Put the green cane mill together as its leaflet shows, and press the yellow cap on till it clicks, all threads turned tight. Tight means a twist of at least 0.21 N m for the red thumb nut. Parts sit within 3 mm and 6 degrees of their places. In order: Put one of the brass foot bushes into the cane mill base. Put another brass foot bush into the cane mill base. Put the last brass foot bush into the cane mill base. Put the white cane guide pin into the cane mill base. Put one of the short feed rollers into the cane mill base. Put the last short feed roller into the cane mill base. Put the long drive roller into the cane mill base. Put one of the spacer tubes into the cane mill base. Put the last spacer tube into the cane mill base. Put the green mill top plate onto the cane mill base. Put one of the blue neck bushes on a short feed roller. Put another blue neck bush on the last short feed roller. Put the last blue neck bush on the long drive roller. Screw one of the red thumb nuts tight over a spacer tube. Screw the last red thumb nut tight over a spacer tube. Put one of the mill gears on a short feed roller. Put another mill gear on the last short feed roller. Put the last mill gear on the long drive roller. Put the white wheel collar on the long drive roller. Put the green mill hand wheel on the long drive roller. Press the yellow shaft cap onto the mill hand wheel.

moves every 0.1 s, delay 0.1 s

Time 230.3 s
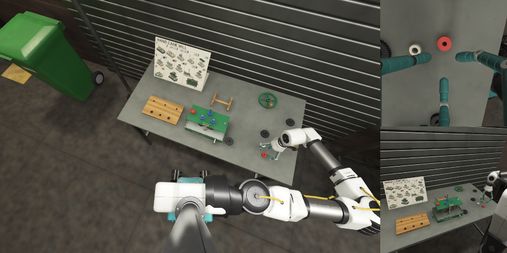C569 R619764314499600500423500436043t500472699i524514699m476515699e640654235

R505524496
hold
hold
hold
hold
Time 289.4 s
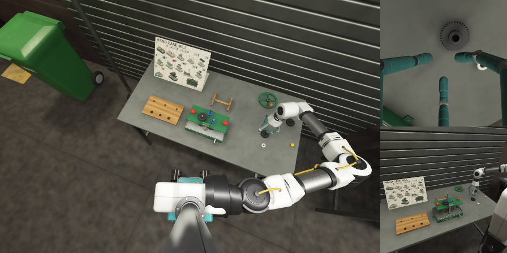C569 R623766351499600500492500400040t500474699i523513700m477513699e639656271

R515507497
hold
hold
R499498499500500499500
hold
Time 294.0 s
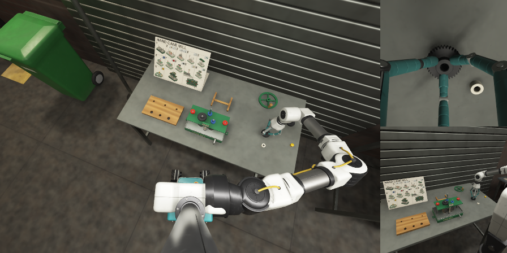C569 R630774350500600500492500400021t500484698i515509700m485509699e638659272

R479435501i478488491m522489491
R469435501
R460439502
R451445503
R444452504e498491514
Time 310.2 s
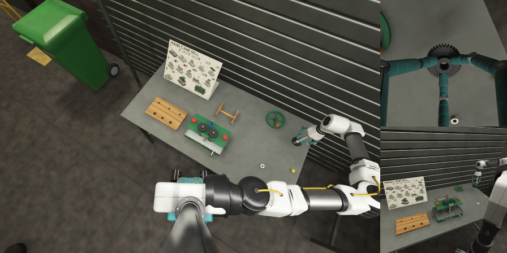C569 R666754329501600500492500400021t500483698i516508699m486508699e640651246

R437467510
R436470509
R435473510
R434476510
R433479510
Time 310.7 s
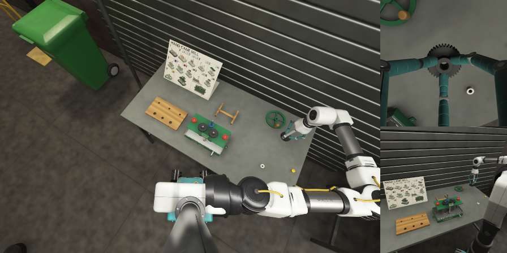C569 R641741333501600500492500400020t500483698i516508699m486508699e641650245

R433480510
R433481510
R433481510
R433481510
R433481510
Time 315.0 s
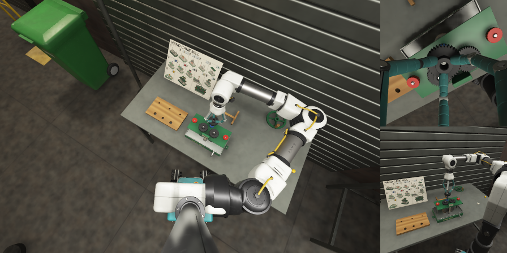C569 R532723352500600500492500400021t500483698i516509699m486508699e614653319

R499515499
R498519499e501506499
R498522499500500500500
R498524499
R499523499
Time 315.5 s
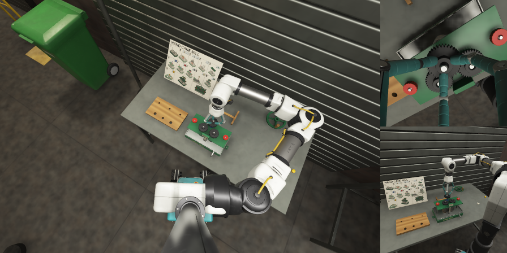C569 R532731352501600499492499400021t500483698i516509699m486508699e613656319

R499519499
R499514499
R499510499
R499505499
hold
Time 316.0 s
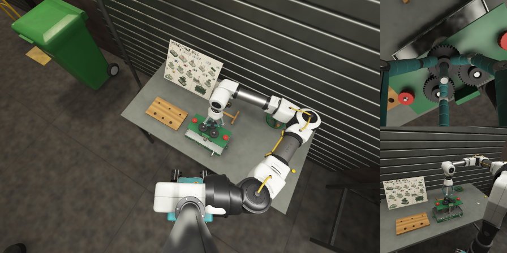C569 R532738352501600499492499400021t500483698i516509699m486508699e613659319

hold
hold
R499499499t501509498i482491493m516493495
Rt500503499i494497498m505498498
Rt500499500i501500500m499500500
Rt500499500i501501500m499501500
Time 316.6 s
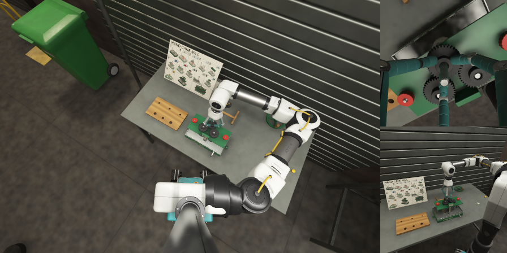C569 R532739353501600499492500400023t500482699i517509699m485508699e613660319

Rt500498500i501501500m499501500
Rt500498500i502501500m499501500
Rt500494500i505503500m494504500
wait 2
Rt500498501m498501500
R499497499t500499501
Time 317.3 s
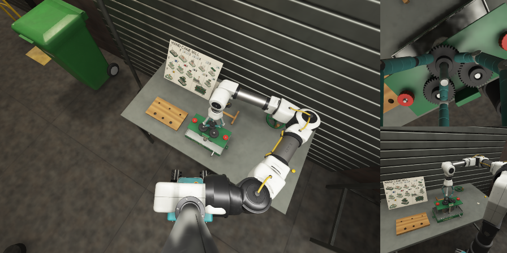C569 R532739353501600499492500400037t500475699i522513699m478513699e613660319

R499489499
R499477499i499500500
R502461500
R506448501
R517442503
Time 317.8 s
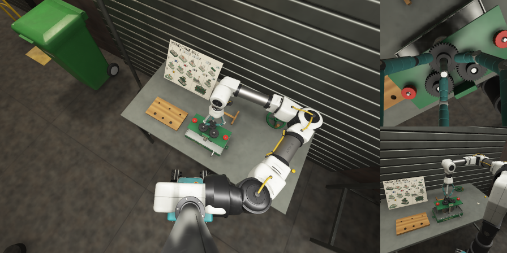C569 R533731353501600500492500400038t500474700i522513699m478513699e613657319

R529444504
R546458506e530482468
R558474505e535488458
R566492501
R569504496
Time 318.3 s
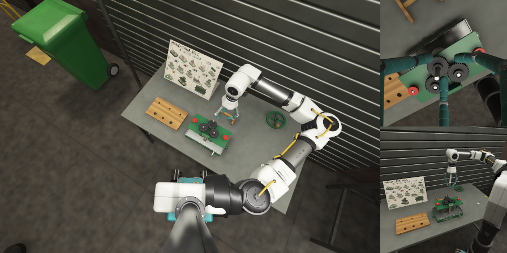C569 R549714355500600500492500400038t500474700i522513699m478513699e622649310

R568512490500500500500
R567517484
R564520477
R561521472
R558522466
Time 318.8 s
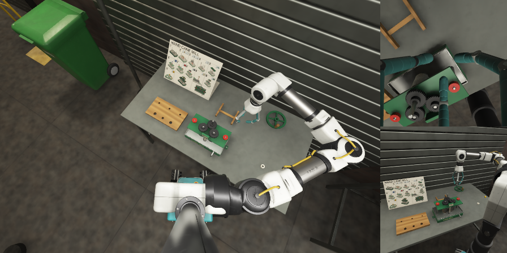C569 R576720350500600500492500400038t500474700i522513699m478513699e634651287

R555522461
R552523457
R549524453
R545525450
R540526447
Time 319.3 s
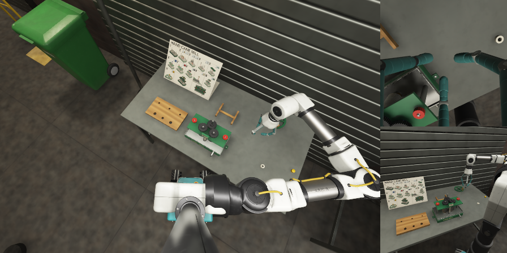C569 R598730334500600500492500400038t500474700i522513699m478513699e641652259

R535529445e497494430
R530532444e494494431
R526536444
R521540446
R517547448500500500500
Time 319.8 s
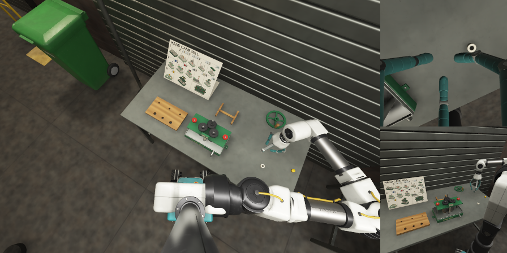C569 R612743312500600500492500400038t500474700i522513699m478513699e639649232

R513551454e491493467
R509555462e495497482
R506555471e499502497
R503549481
R501539490
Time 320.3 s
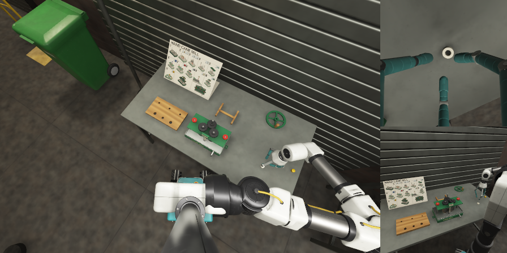C569 R617765296500600500492500400038t500474700i522513699m478513699e636647221

R500524495
hold
hold
hold
hold
hold
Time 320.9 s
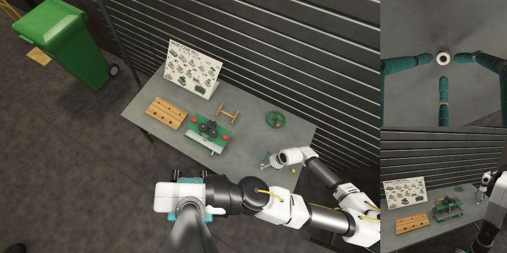C569 R617773294500600500492500400038t500474700i522513699m478513699e637647225

R498499500
R498499501
hold
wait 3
R498506500
R498513500
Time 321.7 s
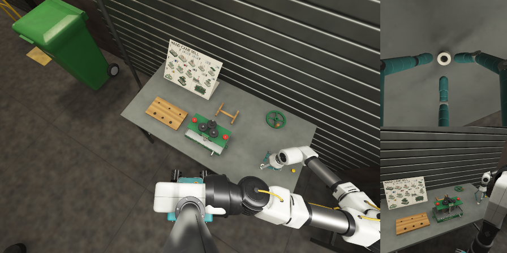C569 R617773294500600500492500400038t500474700i522513699m478513699e638647225

R498519500
R499521500
R499518500
R499515499
hold
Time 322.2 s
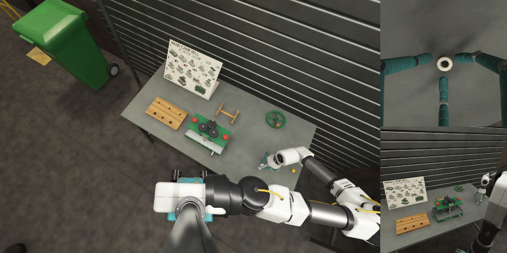C569 R617780294500600500492500400038t500474700i522513699m478513699e639649230

hold
hold
Rt500503500i498499500m502499500
Rt500506500i496497500m504498500
hold
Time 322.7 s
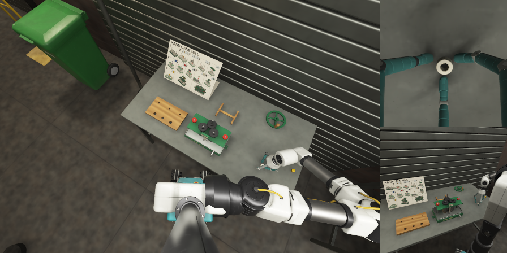C569 R617782294500600500492500400036t500476700i521512699m479512699e639649232

Rt500506500i496498500m504498500
Rt500506500i496498500m504497500
Rt500506500i496498500m504497500
Rt500506500i496498500m504497500
Rt500504499i496498499m504498499
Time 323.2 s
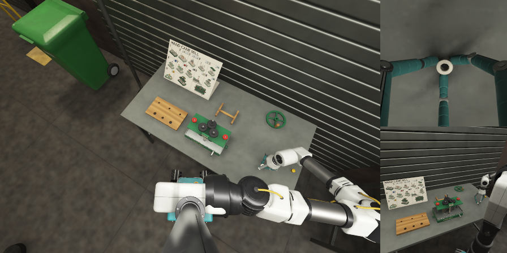C569 R617782294500600500492500400022t500484700i516509700m484509700e639649232

Rt500508497i490494496m510494496
Rt500512495i483489493m517491493
Rt500513495i482489493m517490493
Ri482489493
Rm516491494
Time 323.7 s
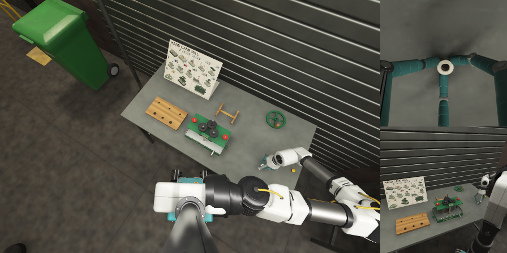C569 R617782294500600500492500400019t500487699i515509699m485508699e639649232

hold
Rm517492494
hold
hold
R498489500
R498477500
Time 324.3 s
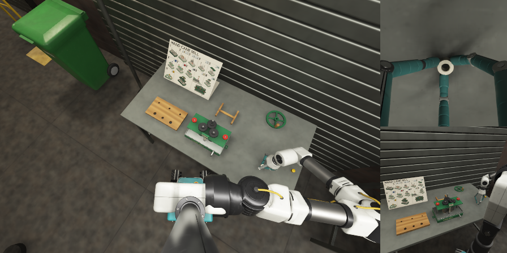C569 R617782294500600500492500400019t500487699i515509699m486509699e639649232

R498460502e494492472
R498447505e492491467
R498437510e492492469
R497433516500500501500e493495478
R495433524e497498490
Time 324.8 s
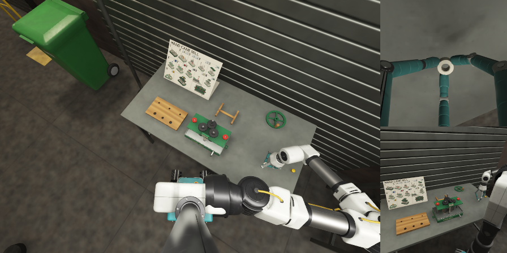C569 R617767296500600500492500400019t500487699i515509699m486509699e637647223

R493436532e502502504
R491441540e506506522
R487446548
R483454553
R477459557
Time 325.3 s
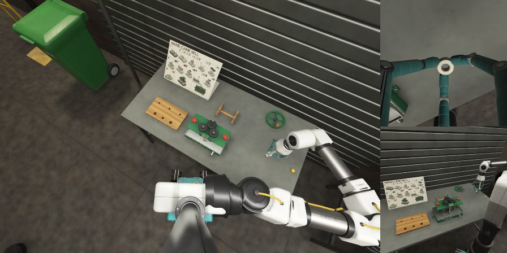C569 R614742309499600501492501400019t500487699i515509700m486509699e638648226

R471466558
R466471558
R460476557
R455480554
R449484550
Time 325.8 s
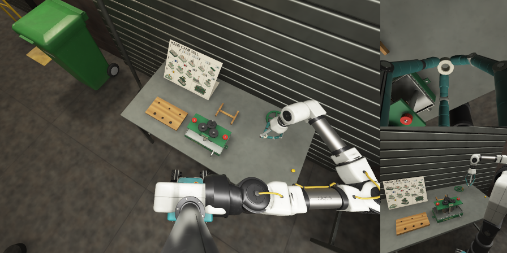C569 R604728332499600500492500400019t500487699i515509700m486509699e641651252

R445486546t500511496m517493494
R441488541e484500567
R437489536
R434490529
R431490522i481490492m516492494
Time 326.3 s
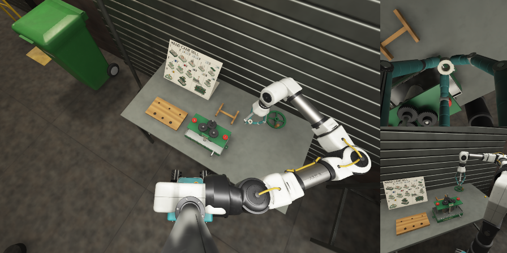C569 R582723351499600500492500400019t500487699i516509700m486510699e636652281

R429490514501500500500
R428490508
R427489499
R428489492
R431491485e468496539
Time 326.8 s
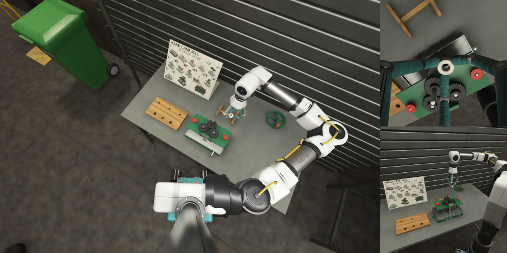C569 R554719358500600500492500400019t500487699i515509699m486510699e625652305

R437494481
R451502481
R466509485
R481510490
hold
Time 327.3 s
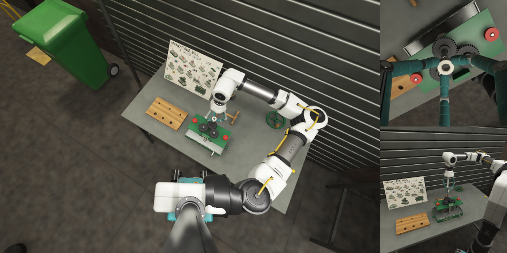C569 R531719352500600501492501400019t500487699i515509699m486510699e613652319

hold
hold
Rt501510497i480491492
hold
hold
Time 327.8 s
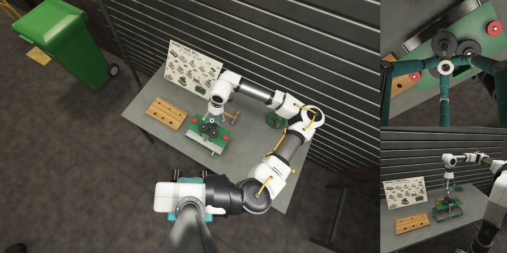C569 R529721351499600501492501400019t500487699i515510699m486509699e612653320

hold
R499499498
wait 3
R502501501e503506497
R504503503499500499500
R507505505
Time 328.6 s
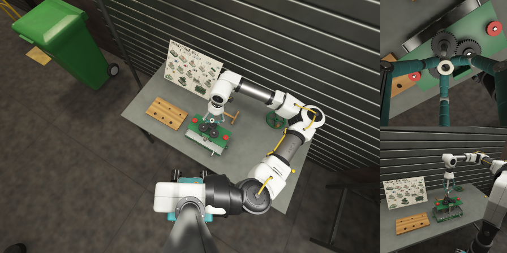C569 R530720351499600501492501400019t500487699i515510699m486509699e613652320

R507506505
R505509504
R502510501
R500510500
R499508500
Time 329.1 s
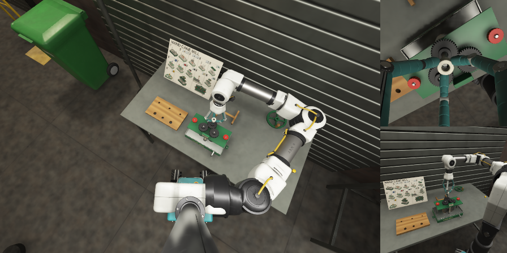C569 R532723353500600499492499400019t500487699i515510699m486509699e613654319

hold
hold
Rt501509497i481489492m517493494
hold
hold
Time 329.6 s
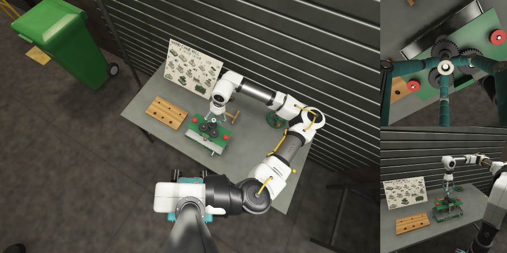C569 R532724353500600500492500400019t500487699i515509699m486509699e613655319

R498503499
R498508499
R498514499
R498517499
R499517499
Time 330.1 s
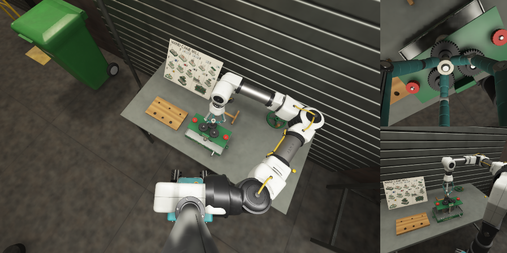C569 R532728353500600500492500400019t500487699i515509699m486509699e613656319

R499516499
R499513499
R498510499
hold
hold
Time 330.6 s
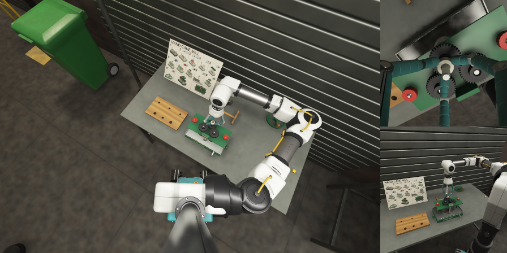C569 R532734353500600500492500400019t500487699i515509699m486509699e613659319

R499500499
hold
Rt501509497i480490492
hold
Rt500505498i489495496m508496497
Rt500501500i500500501m501500500
Rt500499500i501500500m499501500
Rt500498500i501501500m499501500
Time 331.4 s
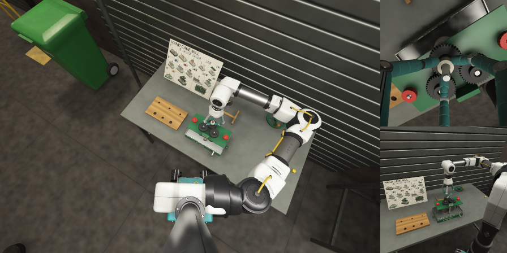C569 R532734353500600500492500400021t500486699i516510700m485510699e613659319

Rt500498500i501501499m498501500
Rt500497500i502501500m498501500
Rt500492500i506503500m494503500
Rt500492500i504502500m496502500
Rm497501500
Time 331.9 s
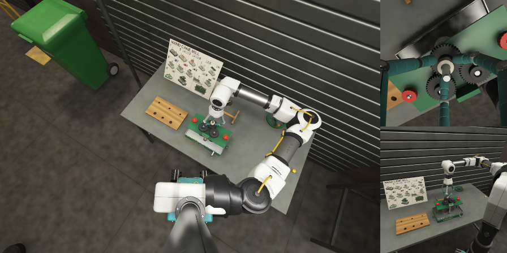C569 R532734353500600500492500400032t500479699i521512700m480512699e613659319

hold
R499493499t500496500i503501500m496501500
R499483499
R504470500
R512458501
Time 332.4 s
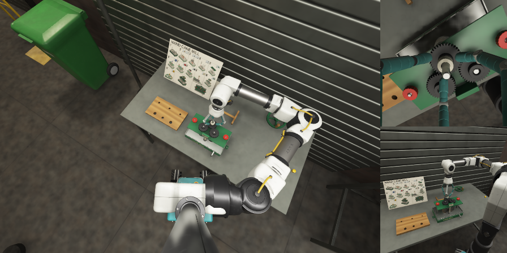C569 R532731353500600500492500400043t500472699i524514699m476514699e613658319

R526456504
R543462507
R557477510500499500500e534488461
R565492512
R568505512
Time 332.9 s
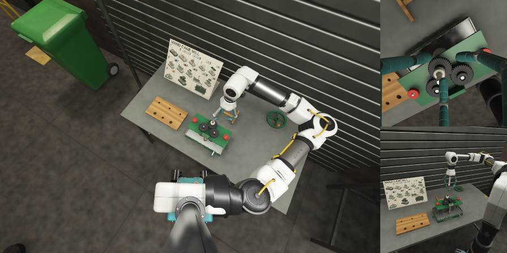C569 R547718356500600500493500400043t500472699i525514699m475514699e621652311

R567514512
R566520512
R565523511
R565526511
R565527511
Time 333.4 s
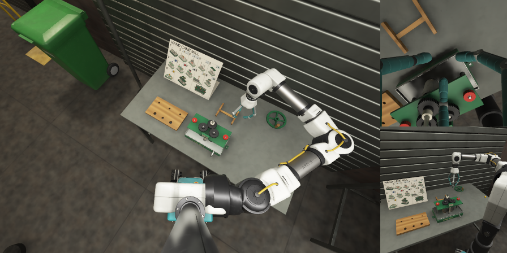C569 R574725361499600500493500400043t500472699i525514699m475514699e631654295

R564529511
R564529511
R564529511
R564529511e505504487
R564529511501499499500e503504492
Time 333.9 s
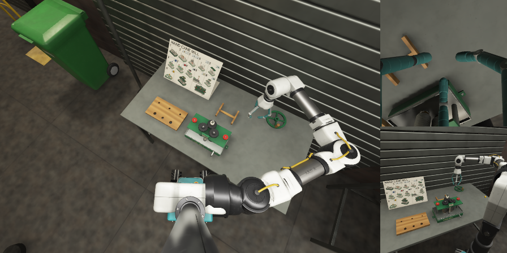C569 R601737366499600499493499400043t500472699i525514699m475514699e635657285

R564529511e502503494
R563528511
R563529511
R563529511
R563529511
